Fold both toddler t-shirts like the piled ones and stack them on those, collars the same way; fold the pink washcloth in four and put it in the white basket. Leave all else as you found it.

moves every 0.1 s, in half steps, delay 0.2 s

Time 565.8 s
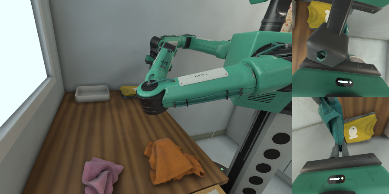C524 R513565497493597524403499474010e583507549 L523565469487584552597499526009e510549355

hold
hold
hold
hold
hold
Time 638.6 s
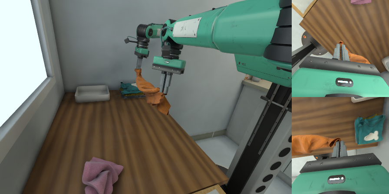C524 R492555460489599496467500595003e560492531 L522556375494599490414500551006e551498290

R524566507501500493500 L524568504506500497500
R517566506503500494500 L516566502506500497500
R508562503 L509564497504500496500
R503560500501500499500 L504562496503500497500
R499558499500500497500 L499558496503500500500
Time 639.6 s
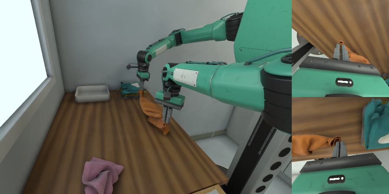C524 R496590462498600499467501594003e557503527 L526592375499600497414500551006e556516290

R477538491 L479540487
R477536491501502499500 L477536489501500499500
R476532490 L476532490
R475528491 L475528489
R475524491 L476524487501500501500
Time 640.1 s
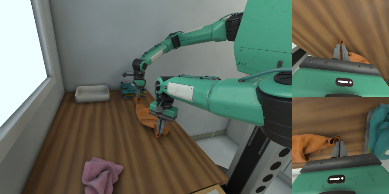C524 R490601460500600499467500595003e551509520 L521602373500600499414501551006e558521292

R479520493500500500500 L480520489
R487510496 L489510491
hold
hold
hold
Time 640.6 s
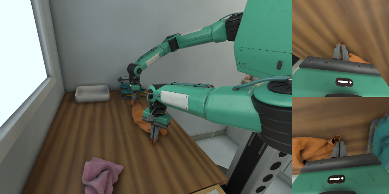C524 R485606459500600499467501595003e548512516 L516607371500600499414500551006e558523292

L501498499
hold
L501498499501500499500
R500496500 L501498499
hold
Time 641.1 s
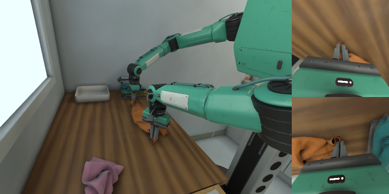C524 R485606459500600499467501595003e548512516 L516607371500600500414500551006e558523292

hold
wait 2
R503500500501500499509
R503504500501500499510
R503506500501498501504
R503506500501498501497
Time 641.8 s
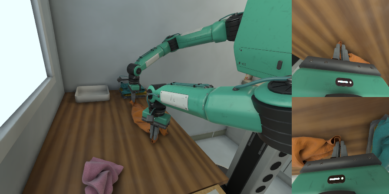C524 R485607459501600500467500594013e548512515 L516607371500600500414500551006e558523292

R501504501
R501502501500500500505
R501500501
R500500503500500500503
R500498503
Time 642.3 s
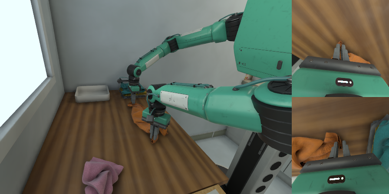C524 R485608460500600500467500594018e548513515 L516607371500600500414500551006e558523292

R500496503501500501504
R500492506
R499488507500500500504
R499484507
R500482506500498500500
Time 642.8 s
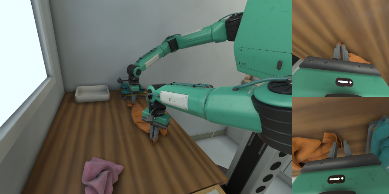C524 R484607461500600500467500594026e548512516 L516607371500600500414500551006e558523292

R503478503500492500500
R506472500500484500504
R511460494500476500500e499480507
R520448489500470500500e500472511
R526440486500468500500
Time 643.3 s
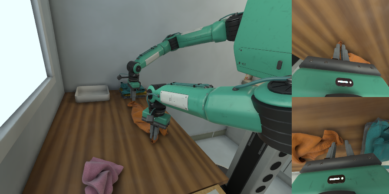C524 R485599462500600500454500589030e549509518 L516607371500600500414500551006e558523292

R530442482500468500503
R533452479501466499500
R533466476501466499500
R531482478500466500500
R530494476500466500500
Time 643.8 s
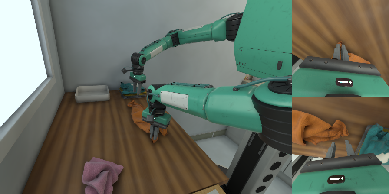C524 R492588457500600501432499573033e551503522 L516607371500600500414500551006e558523292

R531498475499466499500
R533498471499466499504
R533498471500468500500
R534498466500468500500
R534500466500468500500e487500487
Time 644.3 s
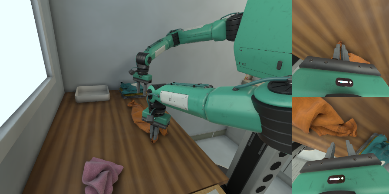C524 R499588451500600500413500549037e551503522 L516607371500600500414500551006e558523292

R534500463500468500500
R533498462500468500500
R534498461500470500503
R536500462500472500500
R536500462501472499500
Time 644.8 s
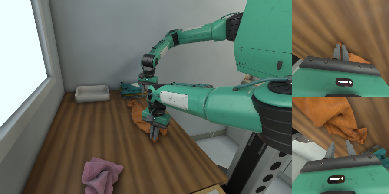C524 R509588440500600500402500519040e549504520 L516607371500600500414500551006e558523292

R534500461501472499500
R533502459500472500500
R531502461500474500500
R531500461500476500503
R531502461500476500500e480506474
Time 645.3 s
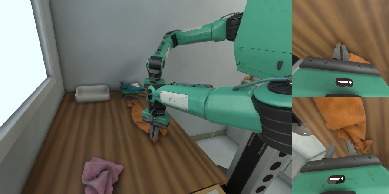C524 R517589430500600501400500494040e545506515 L516607371500600500414500551006e558523292

R530502462500478500500e480504474
R527502465500480500500
R526502466500482500500
R524502470500482500500
R521500473500484500500
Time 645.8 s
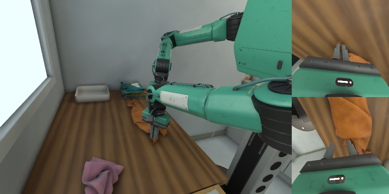C524 R523590422500600501403500477043e541508509 L516607371500600500414500551006e558523293

R514500483
hold
hold
hold
R506508486492498497500
R510520473483498494496
